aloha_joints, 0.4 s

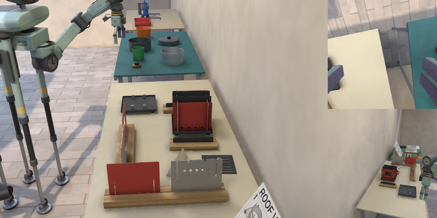R joints -73 115 60 93 -119 -116 -34, 631 147 262, 0 0 -100, 0 100 0, 120. Torso joints 572. Base. Camera 1190 -1793 805, -14 88 -45, 99 14 -2
[-1.273, 2.002, 1.047, 1.623, -2.082, -2.016, -0.586, 1.00, 0.572, 0.000, 0.000, 0.000]

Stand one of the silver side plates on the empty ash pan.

[-1.279, 1.993, 1.053, 1.641, -2.078, -2.005, -0.590, 1.00, 0.615, 0.000, 0.000, 0.000]
